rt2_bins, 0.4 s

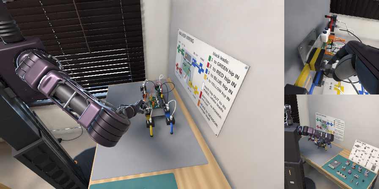R 437 -274 113, 70 -44 -56, 60 79 14, 2, tips 11 28 104, 13 48 105, 6 38 52, -9 36 47, -19 35 43. Base. Camera 69 -692 646, 50 63 -60, 74 -67 -8

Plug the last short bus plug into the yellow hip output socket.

0 127 128 124 163 105 112 255 129 129 127 128 129 128 128 128 128 128 128 128 128 128 128 128 128 128
